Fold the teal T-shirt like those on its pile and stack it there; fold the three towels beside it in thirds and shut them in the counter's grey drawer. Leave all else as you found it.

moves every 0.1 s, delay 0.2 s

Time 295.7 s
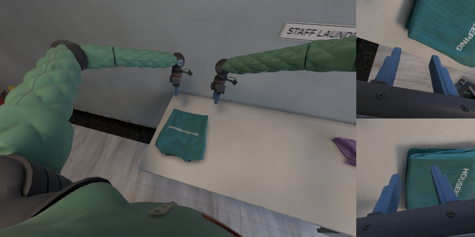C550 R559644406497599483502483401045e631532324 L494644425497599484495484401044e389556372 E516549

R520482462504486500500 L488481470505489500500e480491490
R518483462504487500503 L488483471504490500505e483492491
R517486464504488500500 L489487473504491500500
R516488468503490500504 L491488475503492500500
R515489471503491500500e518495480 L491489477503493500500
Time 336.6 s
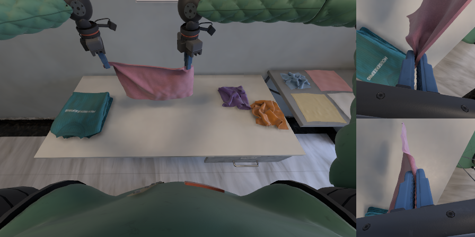C557 R509591377500600500549500413004e631528346 L418591378500600500541500409006e320536298 E500556

hold
hold
hold
hold
hold
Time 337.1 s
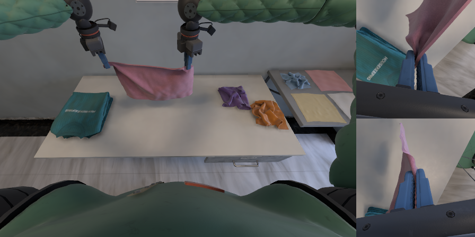C557 R509591377500600500549500413004e631528346 L418591378500600500541500409006e320536298 E500556

hold
hold
hold
hold
hold
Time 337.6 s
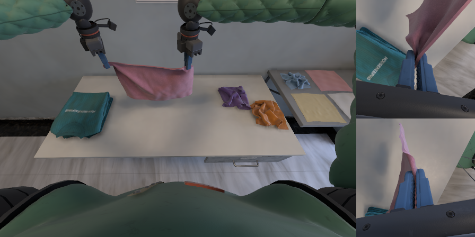C557 R509591377500600500549500413004e631528346 L418591378500600500541500409006e320536298 E500556

hold
hold
hold
hold
hold
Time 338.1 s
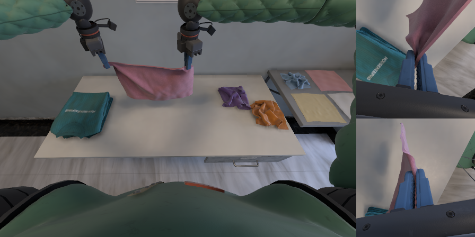C557 R509591377500600500549500413004e631528346 L418591378500600500541500409006e320536298 E500556

hold
hold
hold
hold
hold
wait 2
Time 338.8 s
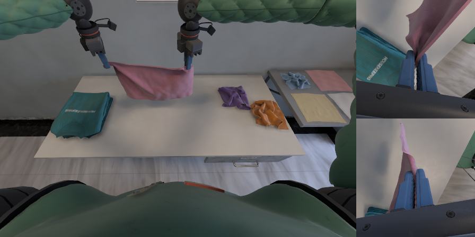C557 R509591377500600500549500413004e631528346 L418591378500600500541500409006e320536298 E500556

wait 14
R500499502500498500500 L500499495500498500500
R499500506500496500500 L500500491499496500500
R497502510500493500500 L499501487498493500500
R496503513500491500500 L499502484498491501500
R494504517500489500500 L498504481498489501500
R492505520501487500500 L498506478497487501500
